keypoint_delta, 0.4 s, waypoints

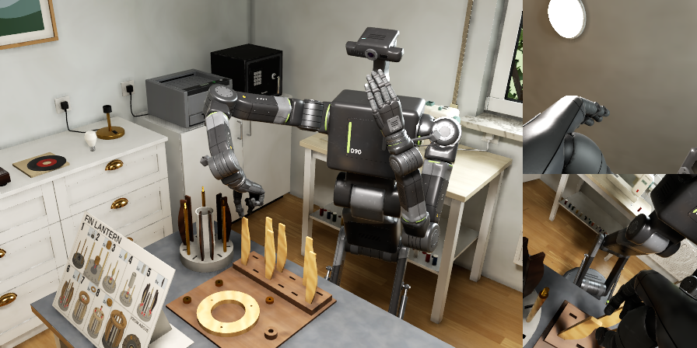R -49 822 1412, -3 100 -2, 70 4 72, 9, tips 15 30 124, 15 63 125, 6 44 74, -10 40 66, -22 39 59. L 327 431 1433, -34 -53 78, 22 76 61, 96, tips 15 12 123, 21 -106 124, 4 -106 125, -13 -107 122, -28 -104 102. Base. Camera 1885, 0 44 90, 100 0 0

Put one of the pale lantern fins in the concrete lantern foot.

R492526491511502510505500504t500500500i499500500m500500500r500500500l500500500 L500500499 B500500500
